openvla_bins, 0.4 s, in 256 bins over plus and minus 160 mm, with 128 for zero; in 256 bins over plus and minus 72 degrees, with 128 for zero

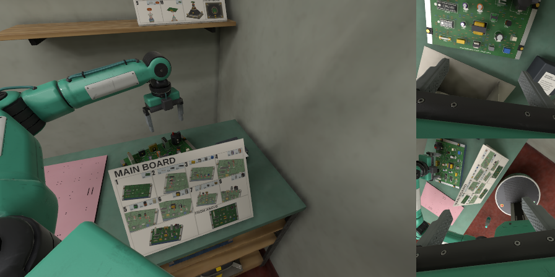R 118 -244 198, -13 65 75, 86 45 -24, 110. L -156 -60 682, -1 76 65, 81 -38 45, 110. Base. Camera 1441, 0 -76 -65

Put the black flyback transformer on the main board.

done
